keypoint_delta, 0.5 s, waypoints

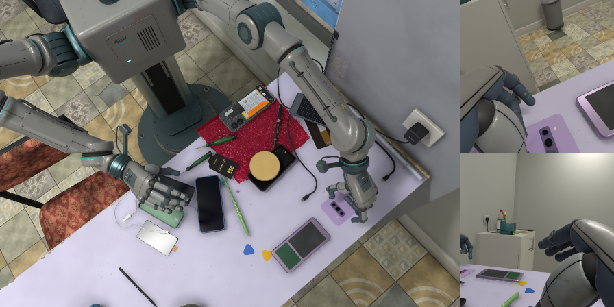R -223 841 220, 81 58 -5, 36 -57 -74, 93, tips 15 -10 122, 21 103 119, 4 105 123, -13 105 119, -28 101 98. L 183 928 171, -30 94 -19, -62 -3 78, 37, tips 15 -9 115, 15 -87 116, 6 -37 87, -9 -31 78, -18 -32 70. Camera 971, -11 94 33, 99 11 0

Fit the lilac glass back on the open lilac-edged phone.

R500500500 L525520529497500504501500496t500500501i500500501m501501500r500500499l500500500
